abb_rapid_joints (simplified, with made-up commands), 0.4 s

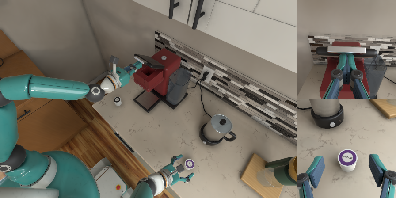R joints 16 24 129 16 -41 151, 569 -369 92, 82 -28 -50, -32 -95 1, 76. L joints -27 32 94 47 -41 123, 701 50 359, 100 1 -9, 1 -100 0, 0. Torso joints 581. Camera 386 -327 822, 38 39 -84, 69 -72 -2
T_ROB_R: MoveAbsJ [16.3,23.9,128.6,16.4,-41.3,151.1], v10, fine, tool0;
T_ROB_R: g_MoveTo 76.0;
T_ROB_L: MoveAbsJ [-26.7,31.7,94.2,47.1,-41.0,123.3], v10, fine, tool0;
T_ROB_L: g_MoveTo 0.0;
Set_torso [580.6];

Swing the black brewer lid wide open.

T_ROB_R: MoveAbsJ [16.3,24.0,128.6,16.4,-41.3,151.0], v10, fine, tool0;
T_ROB_L: MoveAbsJ [-24.3,40.7,72.3,48.1,-33.6,116.8], v300, fine, tool0;
T_ROB_L: g_MoveTo 0.1;
